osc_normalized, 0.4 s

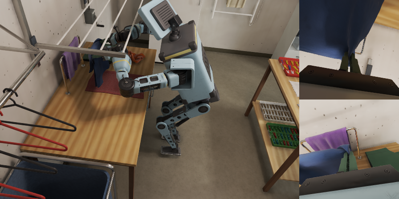R 658 -102 1070, 94 0 -34, -1 -100 -1, 4. L 659 96 1067, 94 1 -34, -1 100 1, 7. Base. Camera 173 1448 1994, 4 -73 -69, -99 -11 6

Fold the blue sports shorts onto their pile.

[0.000, 0.000, 0.000, 0.000, 0.000, 0.000, 1.00, 0.000, 0.000, 0.000, 0.000, 0.000, 0.000, 1.00, 0.005, -0.439, 0.002]
